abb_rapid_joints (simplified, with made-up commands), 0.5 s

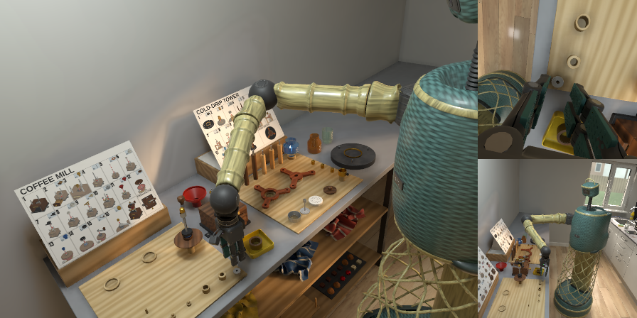R joints 92 28 73 104 -92 -75 40, 696 -4 105, 0 -1 -100, 58 -81 1, 33. Torso joints 715. Base. Camera 585 813 968, 6 -85 -52, -99 0 -11
MoveAbsJ [92.0,28.4,73.1,103.8,-92.2,-74.7,39.8], v10, fine, tool0;
g_MoveTo 32.9;
Set_torso [715.5];
Set_base [0.0,0.0,0.0];

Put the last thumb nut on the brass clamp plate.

MoveAbsJ [91.2,28.2,71.7,103.5,-93.8,-73.0,33.6], v60, fine, tool0;
Set_torso [709.6];
